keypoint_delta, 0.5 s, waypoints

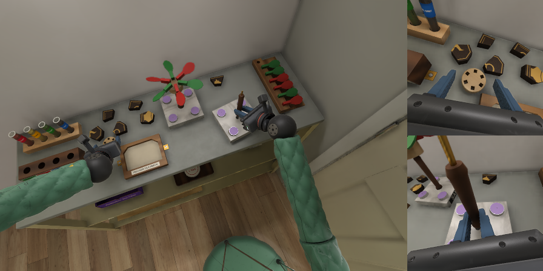R 100 751 444, -55 52 65, 77 0 64, 18. L -422 780 325, -29 68 68, 92 0 40, 79. Base. Camera 1696, -5 91 41, 100 5 0

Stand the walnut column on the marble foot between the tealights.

R499504498504499503492499493 L500500501 B500500500
